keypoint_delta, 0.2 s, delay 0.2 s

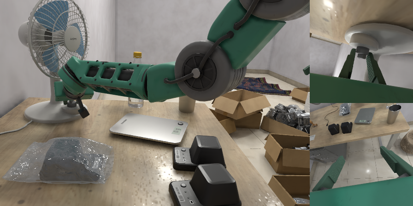R 512 132 762, -77 62 -15, -18 2 98, 104. L -274 294 849, -32 57 75, -92 0 -40, 30. Base. Camera 1085, 2 32 95, 100 -6 0

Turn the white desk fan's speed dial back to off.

R500500500 L526501515457500454433500475 B500500500
